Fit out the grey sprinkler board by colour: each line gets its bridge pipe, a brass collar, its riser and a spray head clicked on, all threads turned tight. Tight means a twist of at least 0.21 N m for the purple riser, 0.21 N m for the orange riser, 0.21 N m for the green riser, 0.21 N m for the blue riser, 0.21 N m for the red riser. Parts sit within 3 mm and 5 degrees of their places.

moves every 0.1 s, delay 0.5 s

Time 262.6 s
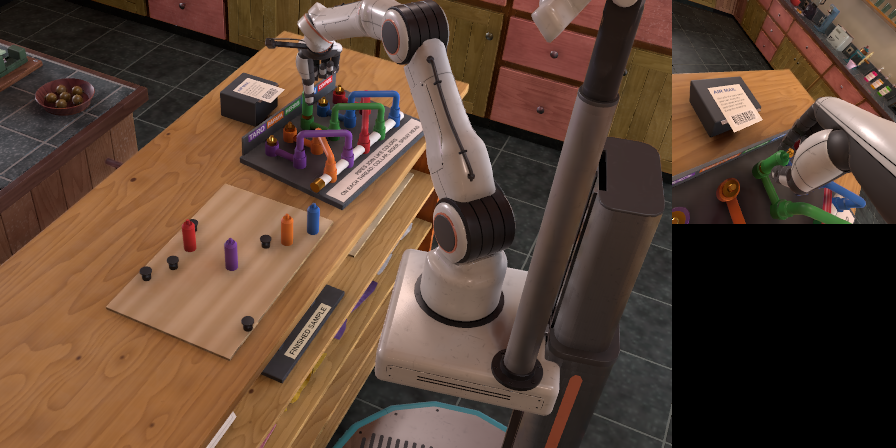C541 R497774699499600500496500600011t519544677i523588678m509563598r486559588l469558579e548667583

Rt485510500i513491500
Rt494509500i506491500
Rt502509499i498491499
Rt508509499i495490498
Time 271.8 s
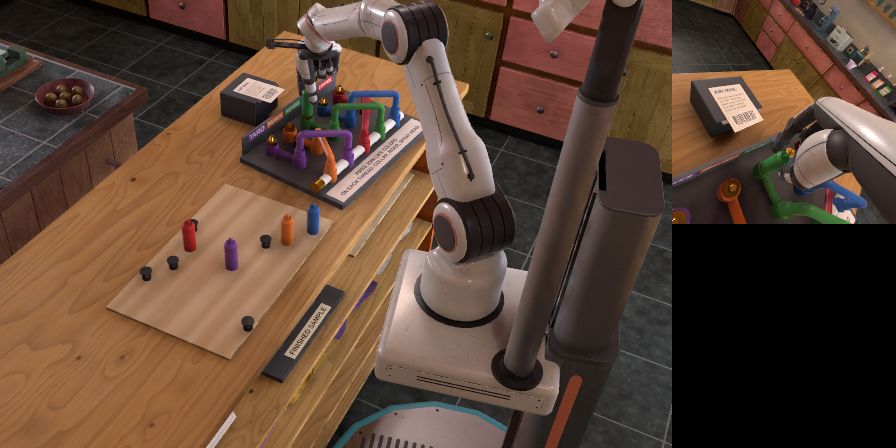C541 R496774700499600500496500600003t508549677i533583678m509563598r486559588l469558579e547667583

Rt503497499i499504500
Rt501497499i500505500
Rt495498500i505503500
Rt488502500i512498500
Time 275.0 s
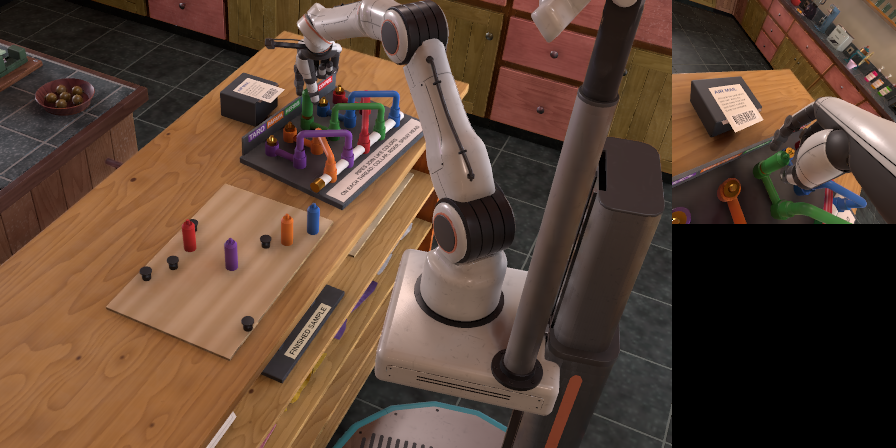C541 R496774699499600500496500600002t502550676i541584678m509563598r486559588l469558579e547667583

Rt511504499i494497498
Rt513504498i493497497
Rt514504499i493496498
Rt514505499i493495498
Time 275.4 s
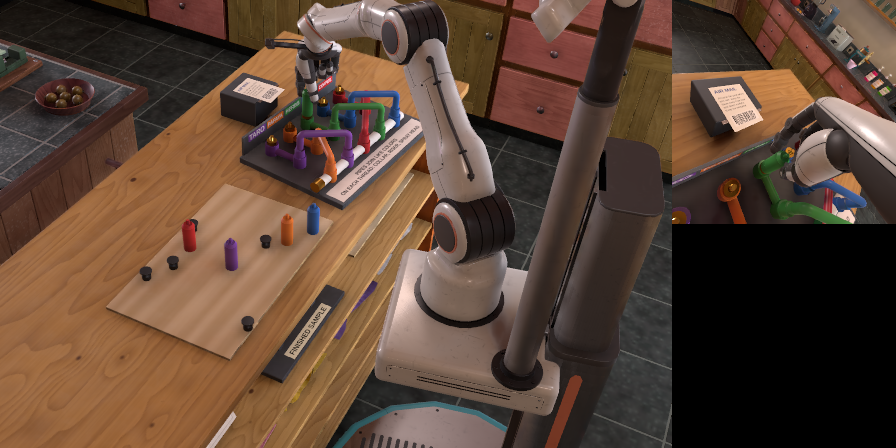C541 R496774699499600500496500600000t504552676i537581678m509563598r486559588l469558579e547667583

Rt515506499i494494498
Rt513508498i495493498
Rt509506498i498495498
Rt508500499i500501499
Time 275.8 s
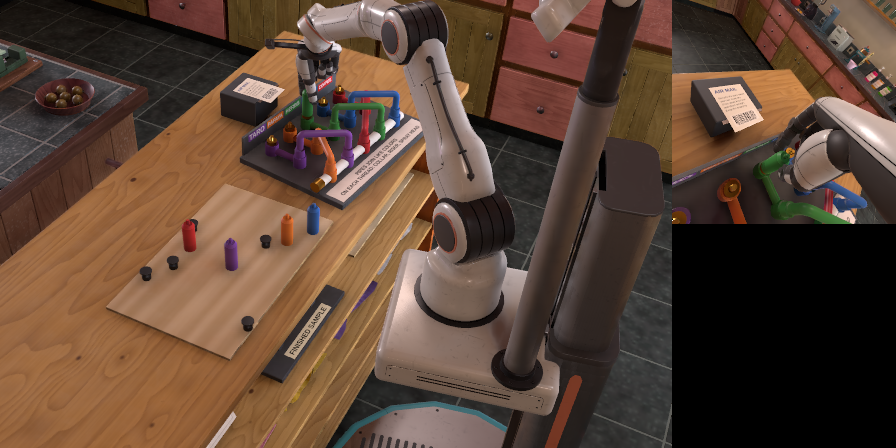C541 R496774700499600500496500600005t508548676i530585678m509563598r486559588l469558579e547667583

Rt506495500i500505500
Ri500505500
hold
Rt501499500
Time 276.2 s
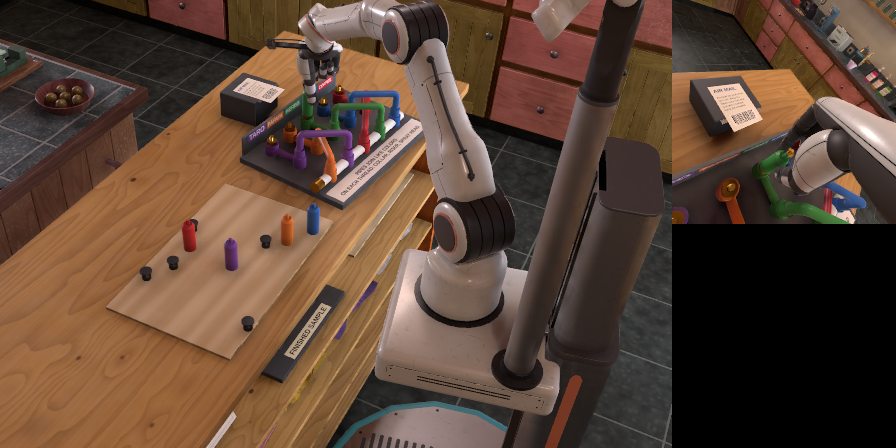C541 R497774700499600500496500600008t514546676i522587678m509563598r486559588l469558579e548667583

hold
hold
Ri499500500m500500503r500499502l500500501
Rt501499501r500498505l501498504
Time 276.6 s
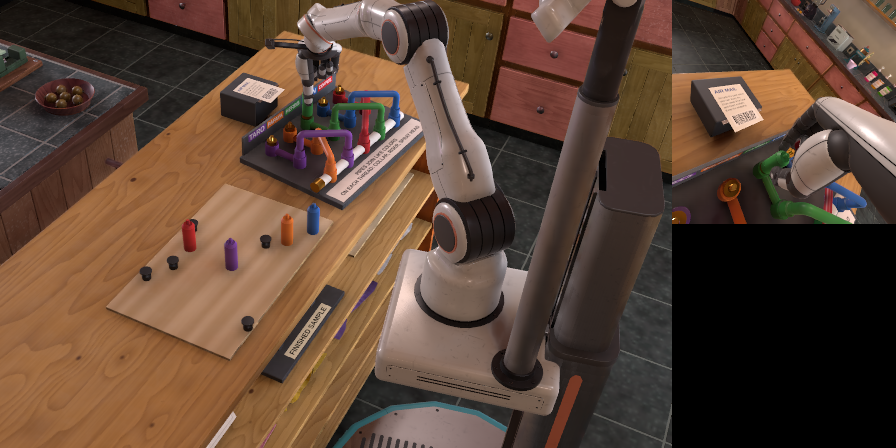C541 R496774699499600500496500600015t520541676i523592678m509563598r486559588l469558579e547667583

Rm499500503l501498504
Rt501503500i500498500m499499505r499499504l501498504
Rt500505500i499497500
Rt500505500r500500501
Rt500499500i500497500
Ri500496501
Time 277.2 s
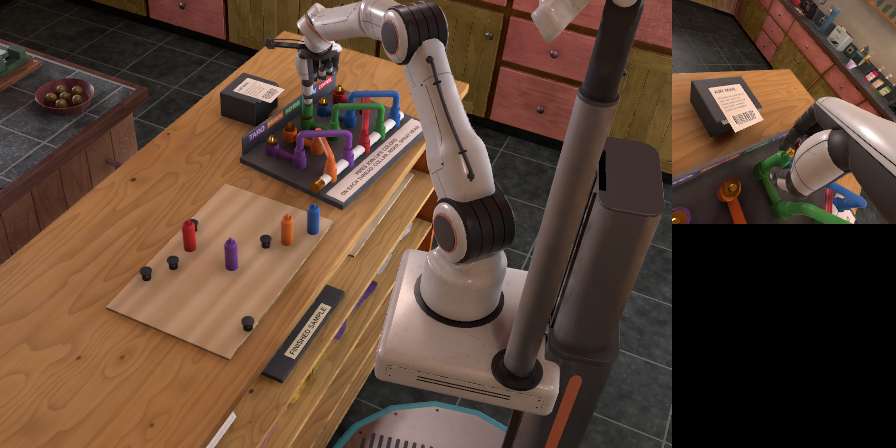C541 R496774699499600500496500600017t521540677i522593678m509563601r486557592l470556583e547667583

hold
Ri500495500
Rt501514497i502487496m500500499r500500498l500500499
Rt503530490i505472488m500500496r500500496l500501497
Rt505544482i508458479m500500495r500500496l501501496
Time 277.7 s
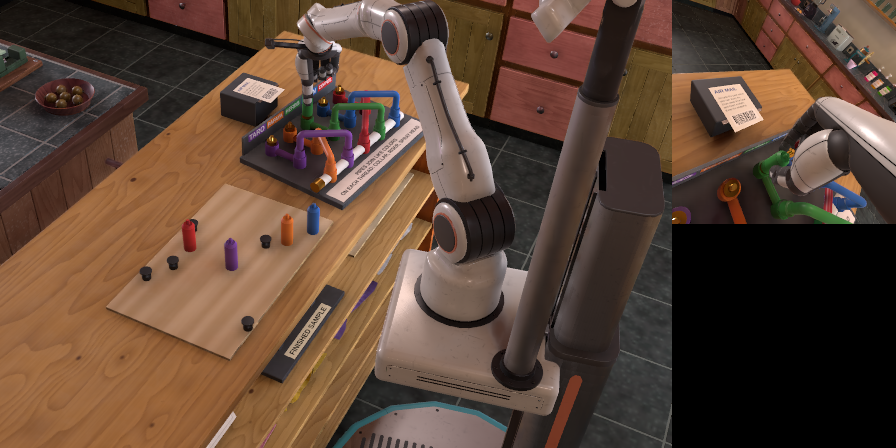C541 R496774699499600500496500600013t521542677i522590678m509561605r486557594l470555584e547667583

R501499498500503500500m500500495r500500496l501501496
R501498499500509500500t505543482i508458480m500500495r500500496l501501496
R501498499500514500500m500500496r500500496
R502498499500516500500m500500496r500501496l500501497
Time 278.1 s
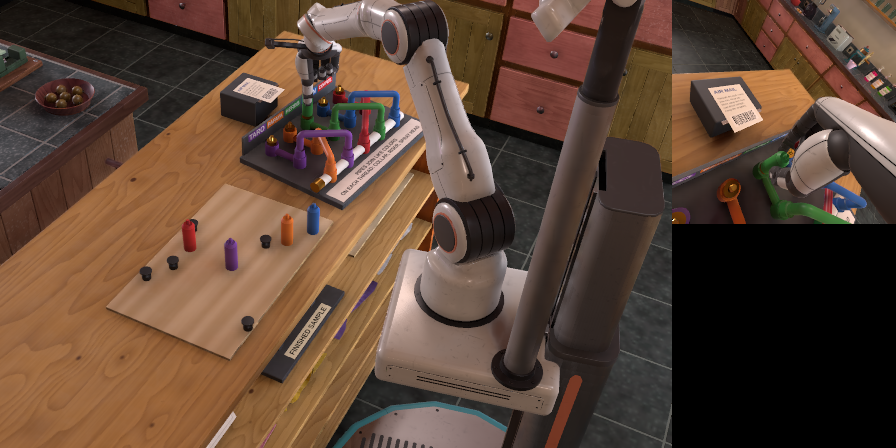C541 R496774700499600500496500600010t521543676i522587678m509562605r486557593l470555584e547667583

R502498499500516500500m500500496r500501496l500501497
R502498499500516500500
R502498499500517500500t511542482m500500496r499501496l500501497
R503498498500517499500m500500496l500501497
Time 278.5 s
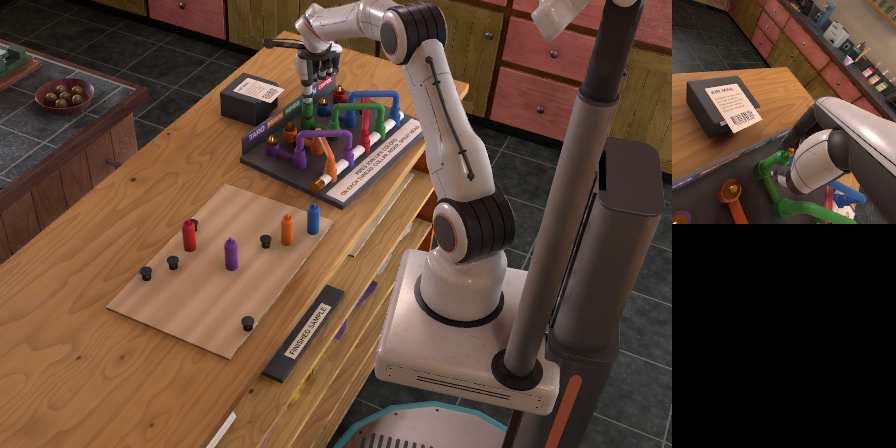C541 R496774699499600500505500600008t520545676i523586678m509562598r486557588l470557579e546668583

R503498498500516499500
R503498498499516499500t514542482i507459480m500502498r500502498l500501499
R503498498499517499500
R503498498500517499500t516543482m500501499r500502499
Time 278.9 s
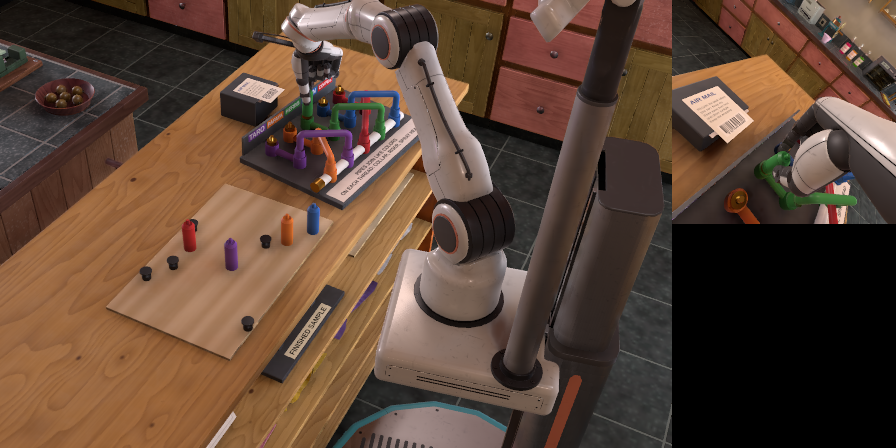C541 R496774700498600500528500596008t515545676i523586678m509562594r486558583l470558575e542671584

R503498498500516500500
R503498498499512500500t518543482i505460481
R503498497499508499500
R503498497499506499500t521543482i505461481
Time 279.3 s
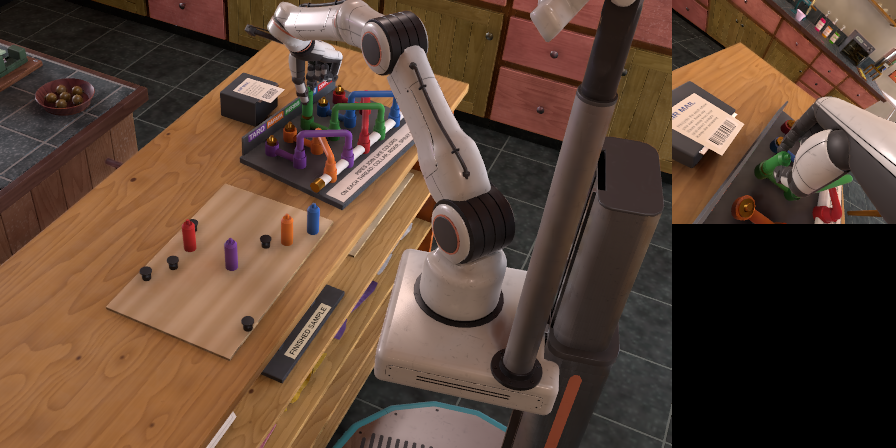C541 R496774700498600500550501587008t514546675i524586678m509564590r486559580l469559572e538677586

R501498499500499500500
Rt522543481
hold
Rt523544481
